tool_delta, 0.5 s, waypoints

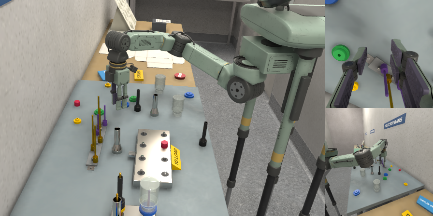R -129 631 1199, 1 100 0, 64 -1 -77, 38. Base. Camera 715, 3 47 88, 100 -7 0

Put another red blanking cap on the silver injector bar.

R458384500501500434500
